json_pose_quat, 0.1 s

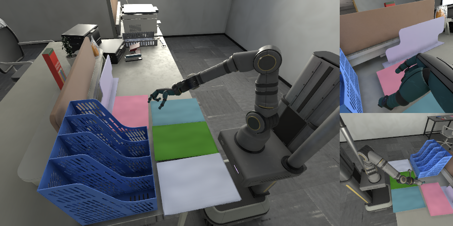R 510 -205 154, 64 52 -56, 63 -78 -1, 40, tips 12 3 105, 13 75 106, 5 36 62. Camera 573 419 687, -16 -71 -69, -98 20 2
{"arm": {"position": [0.510, -0.205, 0.154], "rotation": [0.159, -0.834, -0.293, -0.440], "gripper": 0.040, "thumb": [0.012, 0.003, 0.105], "index": [0.013, 0.075, 0.106], "middle": [0.005, 0.036, 0.062]}}

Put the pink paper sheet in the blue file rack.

{"arm": {"position": [0.545, -0.228, 0.103], "rotation": [0.157, -0.833, -0.298, -0.438], "index": [0.013, 0.076, 0.105], "middle": [0.005, 0.036, 0.063]}}
